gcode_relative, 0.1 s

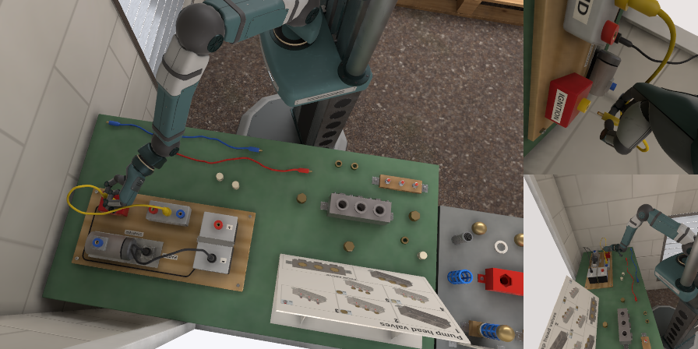R 692 309 114, 94 -16 -31, 18 98 5, 1, tips 17 35 106, 19 56 108, 7 45 63. Base. Camera 342 675 1174, -8 -28 -96, -97 26 1

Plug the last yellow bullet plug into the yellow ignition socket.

G91 G1 X0.8 Y0.2 Z-1.6 A0.0 B0.0 C0.0 S0.0
